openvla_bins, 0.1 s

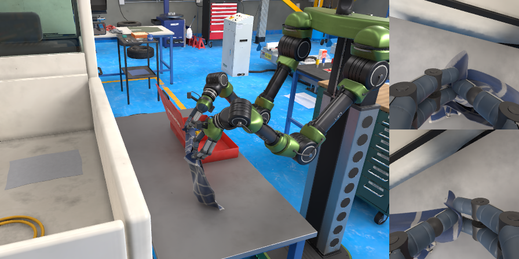R -24 -12 1410, -55 81 20, -1 -25 97, 0, tips 0 -5 141, 12 7 145, -12 7 145. L 6 92 1198, -51 82 27, -43 -51 74, 0, tips 0 8 145, 12 -3 146, -12 -3 146. Base. Camera 1703, 2 -90 -44

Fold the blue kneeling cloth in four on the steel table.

115 122 117 125 126 131 0 128 128 128 128 128 128 128 128 128 121 122 118 128 120 132 0 128 128 128 128 128 128 128 128 128 128 128 128
